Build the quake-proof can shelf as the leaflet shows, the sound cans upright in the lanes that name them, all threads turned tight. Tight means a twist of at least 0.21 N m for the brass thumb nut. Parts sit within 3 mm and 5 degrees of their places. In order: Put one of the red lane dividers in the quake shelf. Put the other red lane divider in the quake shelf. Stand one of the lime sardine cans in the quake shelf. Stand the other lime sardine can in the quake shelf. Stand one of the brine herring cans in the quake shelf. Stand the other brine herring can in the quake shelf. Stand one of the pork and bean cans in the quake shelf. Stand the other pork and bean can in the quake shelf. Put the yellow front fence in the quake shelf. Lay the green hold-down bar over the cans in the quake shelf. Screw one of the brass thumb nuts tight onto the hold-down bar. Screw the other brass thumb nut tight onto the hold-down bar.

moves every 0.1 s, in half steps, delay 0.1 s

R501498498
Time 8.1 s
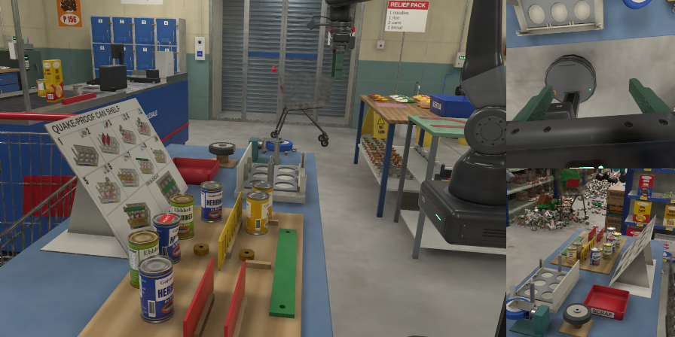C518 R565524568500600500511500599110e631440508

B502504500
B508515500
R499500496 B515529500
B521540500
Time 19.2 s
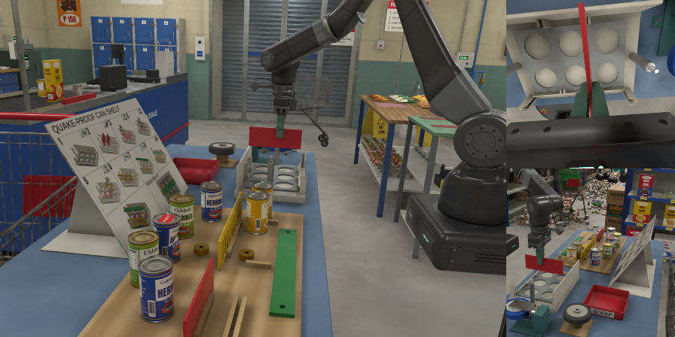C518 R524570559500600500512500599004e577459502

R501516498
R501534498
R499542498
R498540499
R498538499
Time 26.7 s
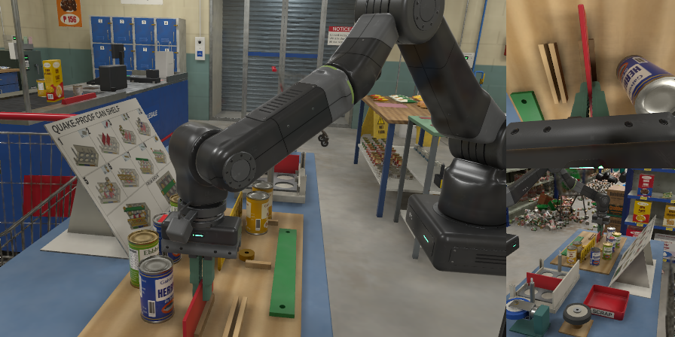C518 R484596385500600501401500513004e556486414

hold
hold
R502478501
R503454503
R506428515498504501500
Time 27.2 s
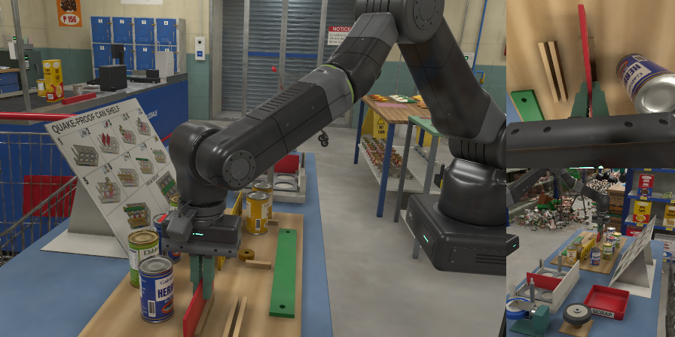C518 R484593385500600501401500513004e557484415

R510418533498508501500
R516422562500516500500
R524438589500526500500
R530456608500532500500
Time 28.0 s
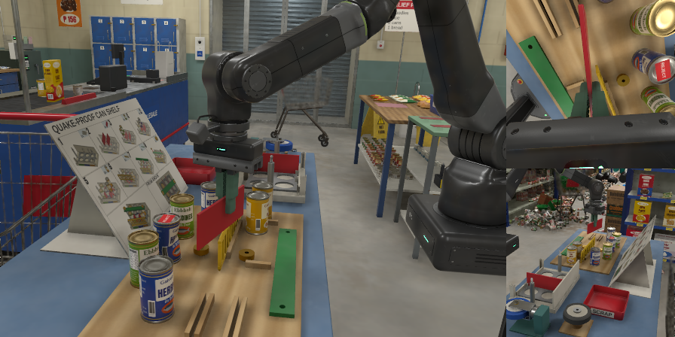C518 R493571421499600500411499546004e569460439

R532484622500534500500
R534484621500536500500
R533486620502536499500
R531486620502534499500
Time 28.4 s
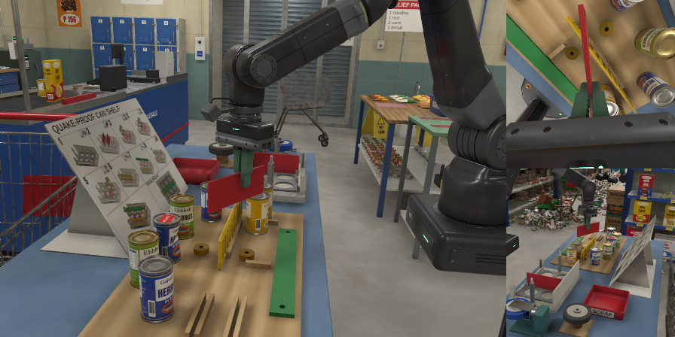C518 R499569447499600500427500569004e574454452

R531484620500534500500
R531484620500534500500
R533486620500534500500
R531484620502536499500
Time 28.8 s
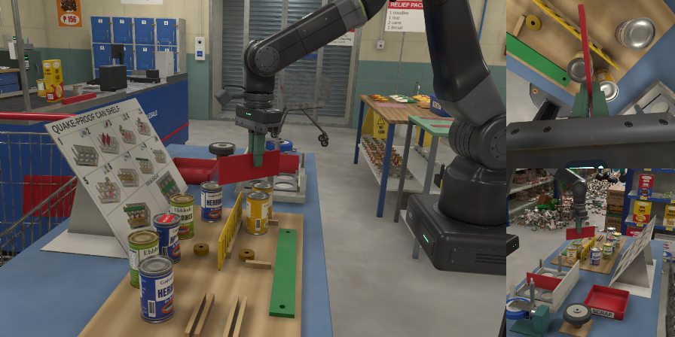C518 R505566474499600500447500585004e579450463

R531484620502536499500
R531486620500534500500
R531486620500534500500
R531484620502534499500
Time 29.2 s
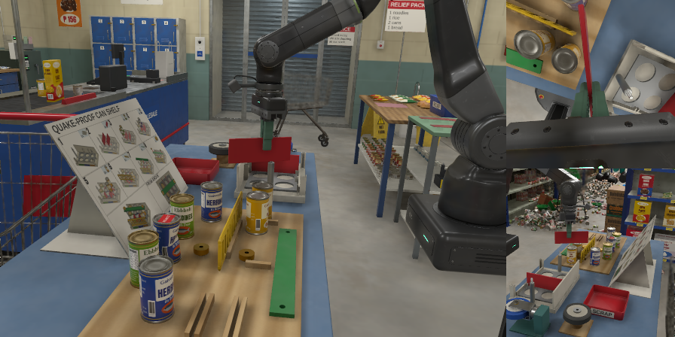C518 R512563500499600499472501596004e582449474

R533486618502534499500
R533494618502534499500
R530504614500534500500
R526524595500528500500
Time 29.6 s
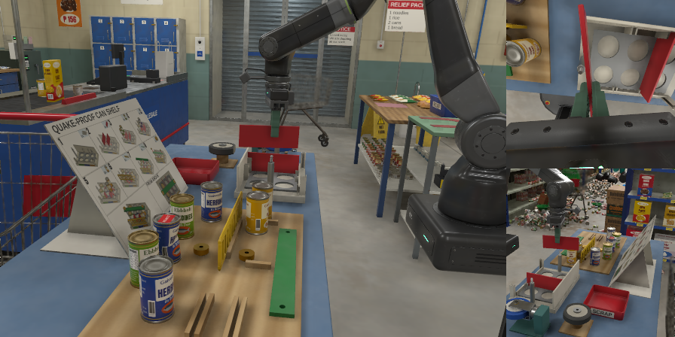C518 R519561527500600500498500600004e582451486

R520542569502520499500
R511546538502512499500
R504538513
R502522501
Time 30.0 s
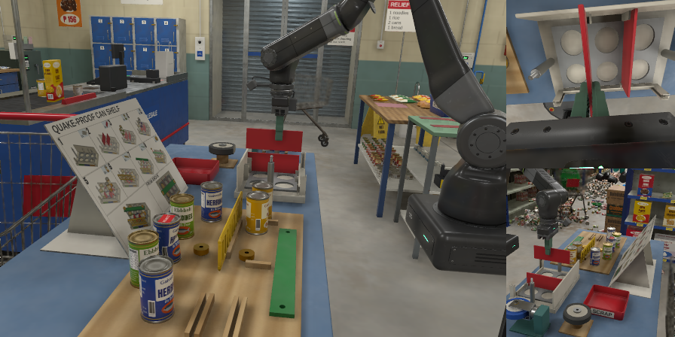C518 R522570540500600499512500599004e578455493

hold
hold
hold
hold
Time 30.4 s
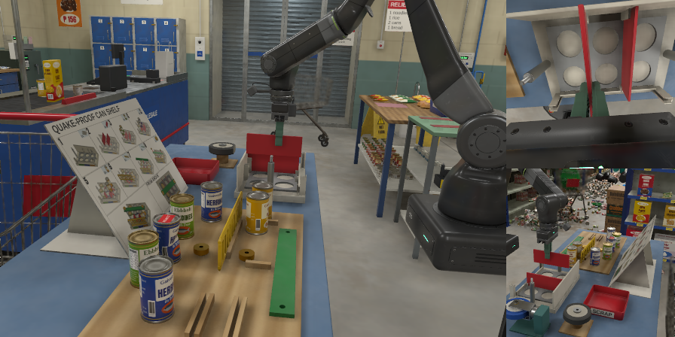C518 R522572540500600500512500599004e577455493

hold
R501498496
R500500494
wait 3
R502514499500502500500
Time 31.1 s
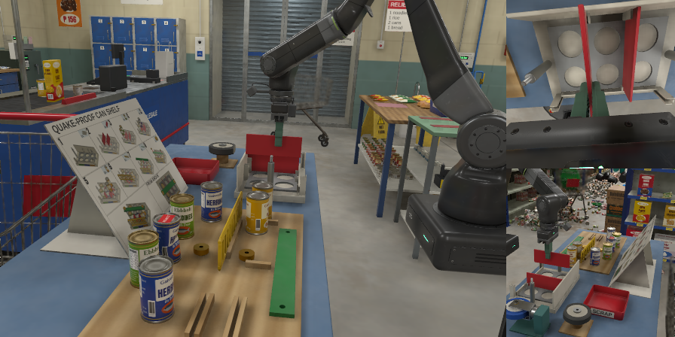C518 R522572540500600500511500599004e577455493

R499530498
R498536499
R498534499
R499534498
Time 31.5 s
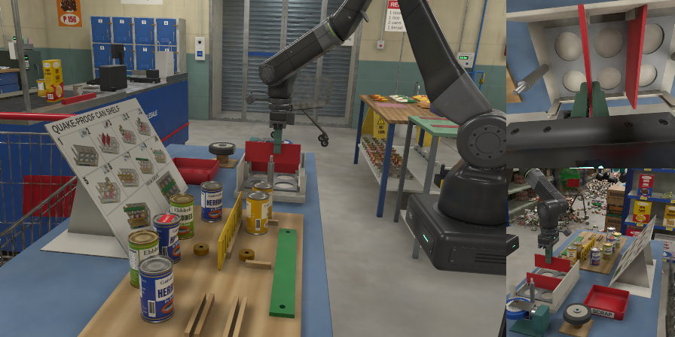C518 R521580540500600500512500599004e573459495

R501532498
R502532499
R502532499
R502530499
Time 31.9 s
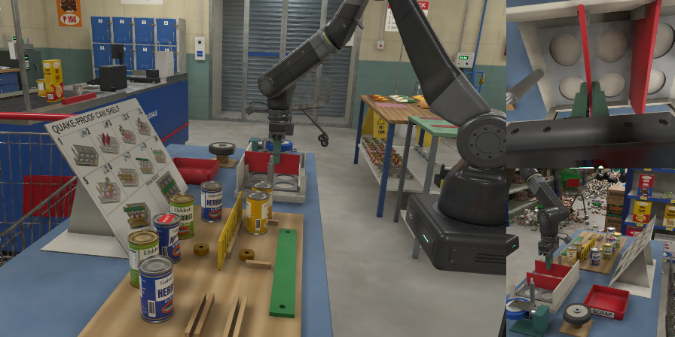C518 R521587540500600500512500599004e569462497

R501526498
R501514498
hold
hold
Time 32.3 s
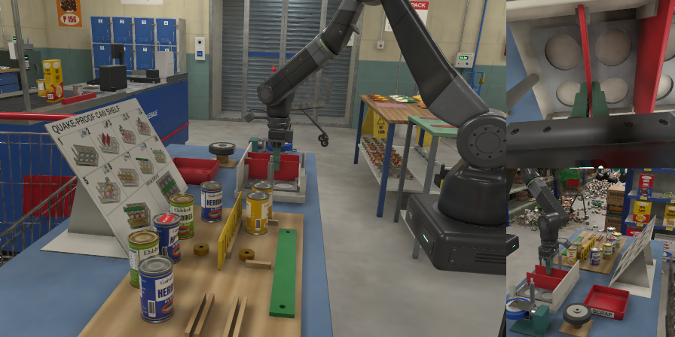C518 R521591540500600500512500599004e567464498

R502500499500500500518
hold
hold
hold
hold
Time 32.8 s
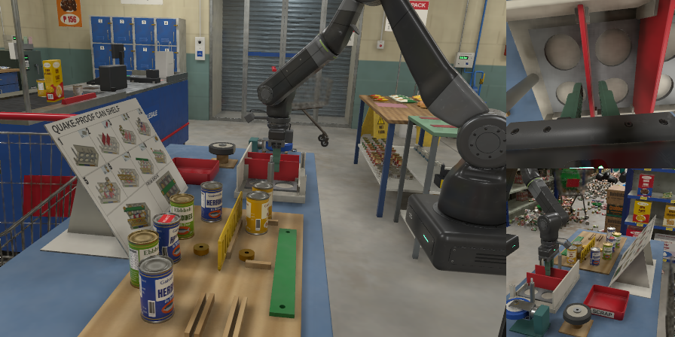C518 R521591540500600500512500599022e567464498

hold
R501486498
R501466498
R501436496
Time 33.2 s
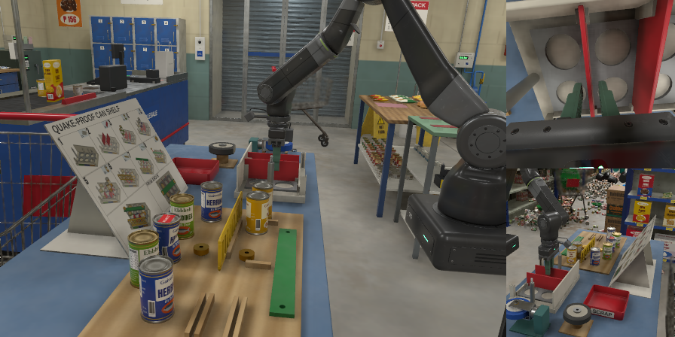C518 R521588540500600500512500599022e569462497

R498404494
R491390482500496500540
R479392464500492500540
R464412440500490500540
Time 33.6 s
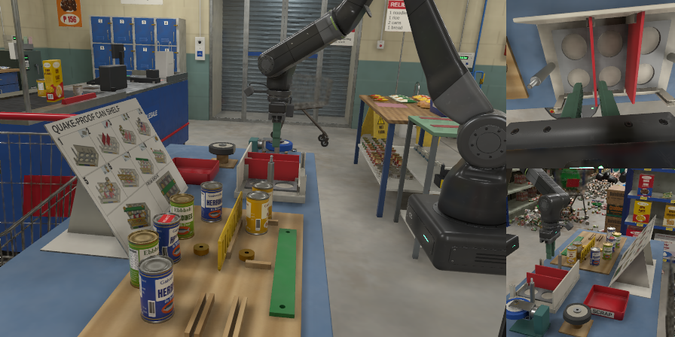C518 R518566536500600500509500600030e578454490

R449440419500486500540
R438472404500484500523
R432496397500482500500
R431510393500482500500
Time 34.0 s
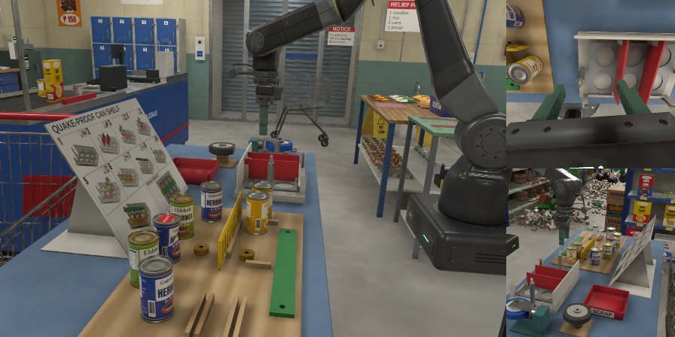C518 R505558516500600500498500600075e576453480

R431514393500482500500
R431514393498482501500
R432514395498480501500
R433514394499480502500
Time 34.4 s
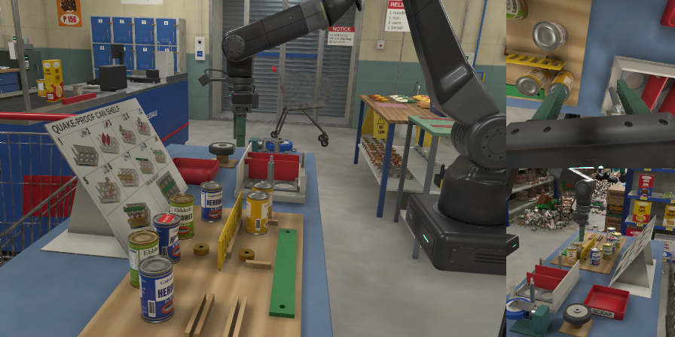C518 R490562492501600500483500599075e567458470

R432514395501482502500
R432514395501482502500
R432518395498482501500
R435524400498482501500
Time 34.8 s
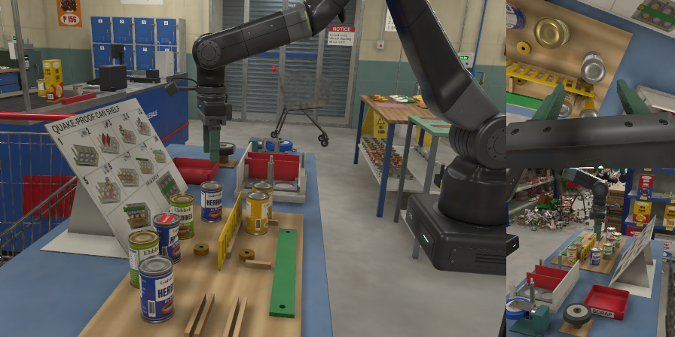C518 R474565469500600500470500595075e557466459

R442536411499484502500
R457540433499488502500
R477540465
R493530490500498500500
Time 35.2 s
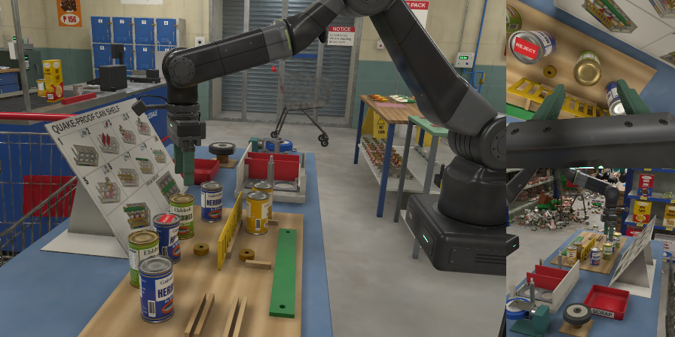C518 R464574454500600500461500592075e549476452

hold
R502500501
hold
hold
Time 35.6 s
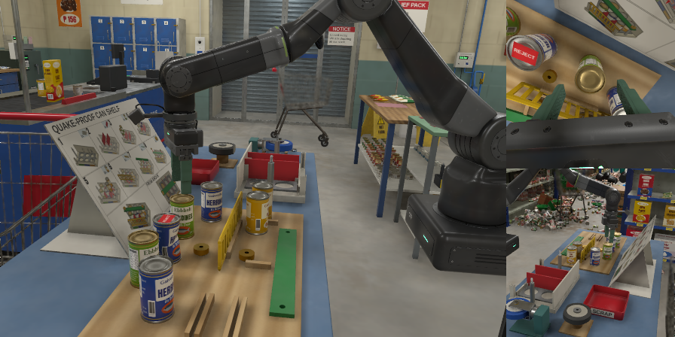C518 R464576454500600500461500592075e548477451

hold
hold
R503498503
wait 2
R502498501
hold
R502502501
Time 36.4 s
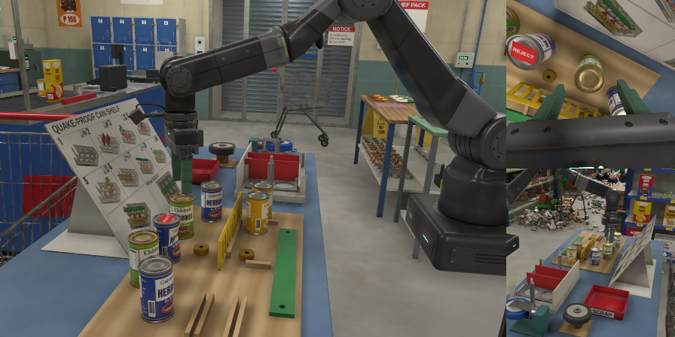C518 R464576454500600500461500592075e548477451

R502516501
R502532499
R502548499
R502554499
